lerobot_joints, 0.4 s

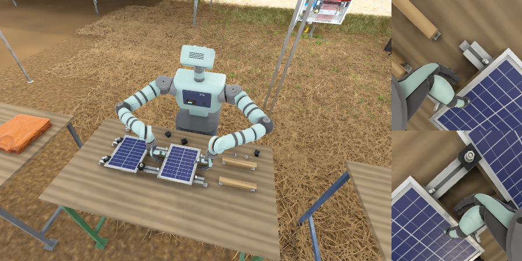R joints 71 55 -53 100 -120 97 -64, 517 -104 61, -1 82 -57, 0 -57 -82, 44, tips 13 11 104, 17 67 105, 4 68 105. L joints 83 60 -71 101 -106 82 -55, 516 97 61, 2 -82 -57, 1 -57 82, 44, tips 13 -11 104, 18 -67 106, 4 -68 106. Torso joints 203. Base. Camera 1162 195 966, -71 -13 -70, -21 98 3
{"right_j1.pos": 70.9, "right_j2.pos": 55.1, "right_j3.pos": -53.2, "right_j4.pos": 100.1, "right_j5.pos": -119.9, "right_j6.pos": 97.5, "right_j7.pos": -63.7, "right_grip.pos": 55, "right_thumb_x.pos": 12.6, "right_thumb_y.pos": 11.1, "right_thumb_z.pos": 104.2, "right_index_x.pos": 17.2, "right_index_y.pos": 67.5, "right_index_z.pos": 105.4, "right_middle_x.pos": 3.5, "right_middle_y.pos": 67.8, "right_middle_z.pos": 105.1, "left_j1.pos": 83.2, "left_j2.pos": 59.5, "left_j3.pos": -71.3, "left_j4.pos": 101.3, "left_j5.pos": -106.3, "left_j6.pos": 82.1, "left_j7.pos": -55.1, "left_grip.pos": 55, "left_thumb_x.pos": 12.8, "left_thumb_y.pos": -10.5, "left_thumb_z.pos": 104.3, "left_index_x.pos": 17.5, "left_index_y.pos": -67.3, "left_index_z.pos": 105.6, "left_middle_x.pos": 3.6, "left_middle_y.pos": -67.7, "left_middle_z.pos": 105.5, "t1.pos": 202.7, "forward.pos": 0.0, "left.pos": 0.0, "turn_left.pos": 0.0}

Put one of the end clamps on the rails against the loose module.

{"right_j1.pos": 75.2, "right_j2.pos": 60.7, "right_j3.pos": -51.5, "right_j4.pos": 101.5, "right_j5.pos": -115.9, "right_j6.pos": 102.7, "right_j7.pos": -66.1, "right_grip.pos": 55, "right_thumb_x.pos": 12.7, "right_thumb_y.pos": 10.0, "right_thumb_z.pos": 104.5, "right_index_x.pos": 17.2, "right_index_y.pos": 67.3, "right_index_z.pos": 105.4, "right_middle_x.pos": 3.1, "right_middle_y.pos": 67.9, "right_middle_z.pos": 105.7, "left_j1.pos": 87.4, "left_j2.pos": 65.1, "left_j3.pos": -69.5, "left_j4.pos": 101.7, "left_j5.pos": -101.7, "left_j6.pos": 87.9, "left_j7.pos": -61.6, "left_grip.pos": 55, "left_thumb_x.pos": 12.4, "left_thumb_y.pos": -10.4, "left_thumb_z.pos": 104.4, "left_index_x.pos": 18.4, "left_index_y.pos": -67.2, "left_index_z.pos": 105.6, "left_middle_x.pos": 4.0, "left_middle_y.pos": -67.8, "left_middle_z.pos": 105.5, "t1.pos": 202.7, "forward.pos": 0.0, "left.pos": -0.1, "turn_left.pos": 0.0}
